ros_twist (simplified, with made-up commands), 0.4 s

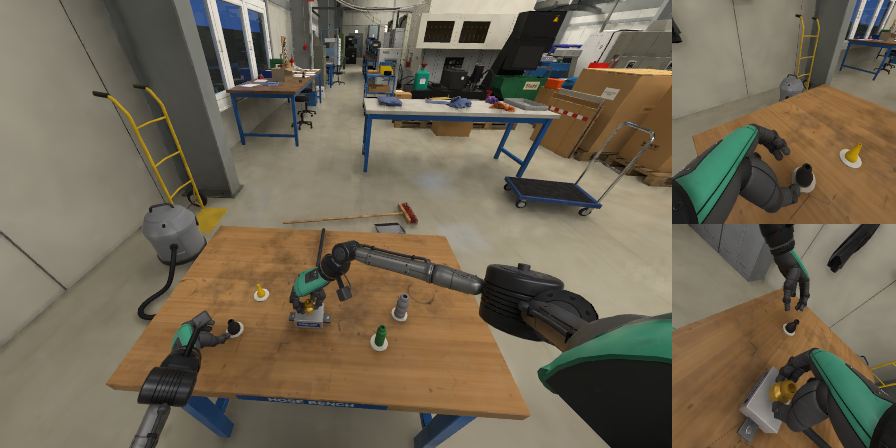R 481 -76 821, -1 -1 -100, 21 98 -1, 22, tips 13 29 124, 24 66 125, 6 65 125, -10 40 63, -21 40 56. L 479 167 828, 45 -43 -78, -70 -72 0, 43, tips 15 -18 124, 24 -76 125, 7 -76 125, -10 -40 66, -22 -39 60. Camera 100 -27 1415, 75 -25 -61, -30 -95 1

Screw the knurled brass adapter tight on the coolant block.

right_twist: {linear: {x: -0.001, y: 0.001, z: -0.001}, angular: {x: -0.01, y: -0.01, z: -1.51}}
right_gripper: {position: 0.007}
right_thumb: {thumb_x: 0.001, thumb_y: -0.009, thumb_z: 0.006}
right_index: {index_x: -0.001, index_y: 0.004, index_z: 0.001}
right_middle: {middle_x: 0.001, middle_y: 0.002, middle_z: 0.001}
right_ring: {ring_x: 0.000, ring_y: 0.000, ring_z: -0.007}
right_little: {little_x: -0.001, little_y: 0.000, little_z: -0.006}
left_twist: {linear: {x: 0.000, y: 0.000, z: 0.000}, angular: {x: 0.00, y: 0.00, z: 0.00}}
left_gripper: {position: 0.043}
left_thumb: {thumb_x: 0.000, thumb_y: 0.000, thumb_z: 0.000}
left_index: {index_x: 0.000, index_y: 0.000, index_z: 0.000}
left_middle: {middle_x: 0.000, middle_y: 0.000, middle_z: 0.000}
left_ring: {ring_x: 0.000, ring_y: 0.000, ring_z: 0.000}
left_little: {little_x: 0.000, little_y: 0.000, little_z: 0.000}
